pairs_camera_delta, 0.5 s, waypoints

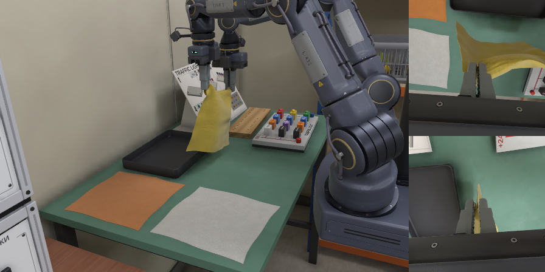R 89 -166 1266, 4 93 36, 89 13 -43, 7. L 3 -152 1097, 5 93 37, 44 -35 83, 3. Base. Camera 550, -4 -93 -37

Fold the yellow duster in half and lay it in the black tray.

R: position x=-36 y=+0 z=+19 rotation rx=+0.1 ry=-0.1 rz=+0.1 grip=-2 | L: position x=-36 y=+0 z=+19 rotation rx=-0.2 ry=+0.2 rz=+0.2 grip=+2 | base forward=+0 left=+0 turn_left=+0.0
